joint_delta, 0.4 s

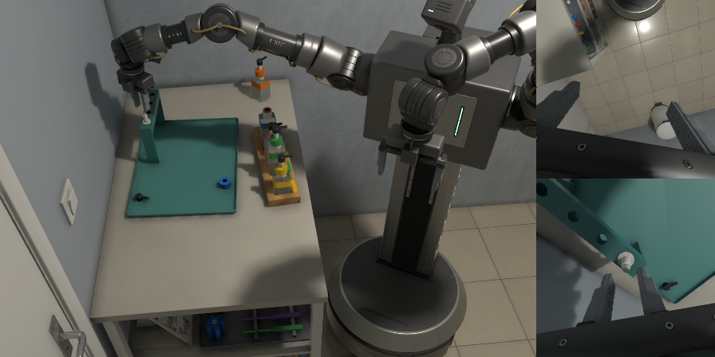R joints -33 121 -28 46 -53 61 78, 294 -850 229, 0 0 -100, 14 99 0, 29. L joints 158 -5 -137 94 -27 64 -162, 458 23 411, 0 0 -100, 0 100 0, 110. Torso joints 754. Base. Camera 1364 156 1289, -62 -33 -71, -44 90 -4

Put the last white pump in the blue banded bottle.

R485468537518515449518500 B500500500
